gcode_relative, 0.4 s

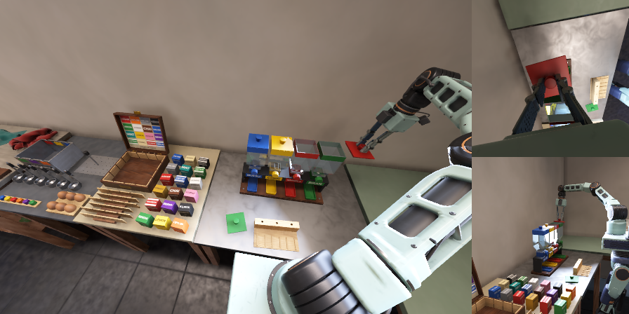R 578 -329 362, 5 13 -99, -99 -11 -7, 26. Base. Camera -2 147 832, 67 10 -74, 15 -99 0

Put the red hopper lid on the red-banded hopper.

G91 G1 X-7.6 Y92.4 Z46.5 A-4.2 B2.3 C-3.5 S19.4
